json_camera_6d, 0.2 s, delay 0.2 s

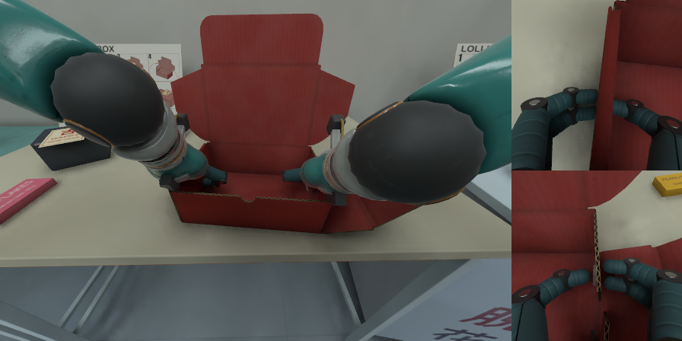R 116 17 358, 3 13 99, 100 2 -3, 15, tips 0 -16 130, 12 15 130, -12 16 131. L -122 28 364, -1 37 93, 100 3 0, 8, tips 0 19 129, 12 -6 130, -12 -7 130. Base. Head 0 35. Camera 244, 0 -82 -57
{"right": {"position": [0.116, 0.017, 0.358], "rotation": [0.024, -0.992, 0.125, 0.999, 0.020, -0.032], "gripper": 0.015, "thumb": [0.000, -0.016, 0.130], "index": [0.012, 0.015, 0.130], "middle": [-0.012, 0.016, 0.131]}, "left": {"position": [-0.122, 0.028, 0.364], "rotation": [0.029, -0.930, 0.365, 1.000, 0.031, 0.001], "gripper": 0.008, "thumb": [0.000, 0.019, 0.129], "index": [0.012, -0.006, 0.130], "middle": [-0.012, -0.007, 0.130]}, "base": [0.000, 0.000, 0.000], "head": [-0.001, 0.610]}

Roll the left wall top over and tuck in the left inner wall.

{"right": {"position": [0.117, 0.019, 0.366], "rotation": [0.023, -0.993, 0.116, 0.999, 0.019, -0.036], "gripper": 0.015, "thumb": [0.000, -0.016, 0.130], "index": [0.012, 0.015, 0.130], "middle": [-0.012, 0.016, 0.131]}, "left": {"position": [-0.124, 0.037, 0.370], "rotation": [0.031, -0.941, 0.336, 0.999, 0.034, 0.006], "gripper": 0.000, "thumb": [0.000, 0.016, 0.128], "index": [0.012, -0.003, 0.130], "middle": [-0.012, -0.003, 0.130]}, "base": [0.000, 0.000, 0.000], "head": [-0.001, 0.610]}
